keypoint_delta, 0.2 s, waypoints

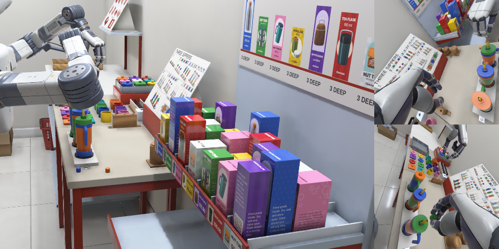R -354 366 1513, 0 100 0, 19 0 98, 5, tips 15 38 124, 25 61 125, 6 55 124, -10 43 56, -22 42 50. L -376 309 1799, 0 100 0, -93 0 37, 15, tips 15 -32 124, 24 -62 125, 6 -62 125, -10 -40 66, -22 -39 60. Base. Camera 1471, 1 29 96, 100 -5 0

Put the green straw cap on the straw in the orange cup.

R501502505500499497498501487t501515495i497488496m500496498r500499500l500500500 L500500501t500500500i500500500m500500500r500500499l500500500 B500500500
